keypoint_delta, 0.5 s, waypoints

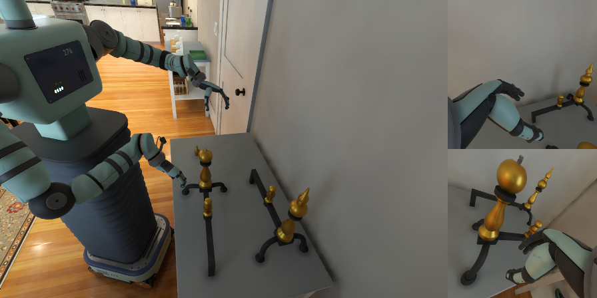R -145 626 538, 13 98 17, 83 -1 -56, 44, tips 13 11 105, 18 67 106, 3 68 106. L -2 394 730, 21 77 -61, -95 0 -32, 69, tips 13 1 104, 18 -81 106, 3 -80 106. Base. Camera 1552, 4 64 77, 100 -6 0

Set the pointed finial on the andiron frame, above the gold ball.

R500498507496501501504501496t500500500i500500500 L500501508496499498505499501t500500500i500499500m500500500 B483570648
